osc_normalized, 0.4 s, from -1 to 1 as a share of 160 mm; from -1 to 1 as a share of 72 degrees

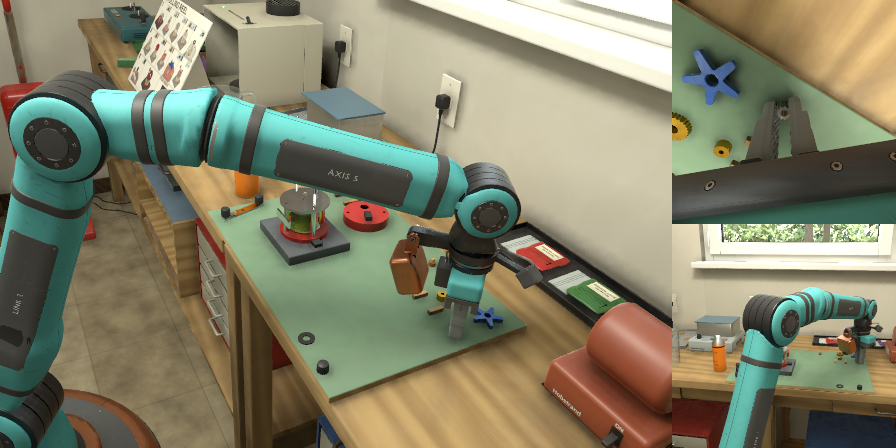R 558 -568 27, 0 0 -100, -90 -43 0, 12. Camera -95 -883 621, 64 57 -52, 69 -72 6

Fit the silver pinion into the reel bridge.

[0.003, 0.234, 0.207, 0.001, 0.001, 0.014, 0.99]
